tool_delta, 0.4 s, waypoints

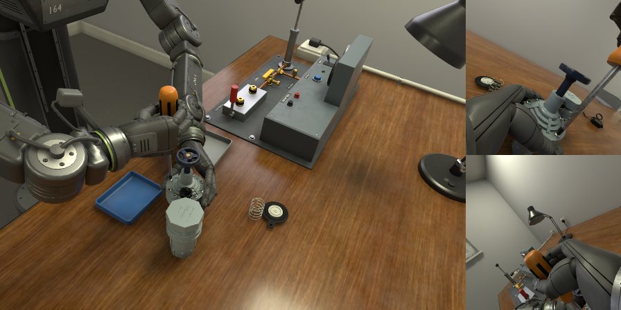R -63 323 461, 11 13 98, 99 -5 -11, 13, tips 13 28 103, 19 53 105, 5 54 105, -8 35 52, -17 33 47. L -33 496 429, -39 31 -87, -91 0 42, 71, tips 11 1 104, 18 -86 105, 3 -79 107, -11 -79 103, -23 -77 90. Camera 566, 8 67 74, 99 -12 0

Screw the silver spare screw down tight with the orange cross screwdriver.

R498505500457499505487t501519493i499488496m500490496r500500497l500501497 L499500500500500499485t502480501i497508502m500514498r501501500l500500500
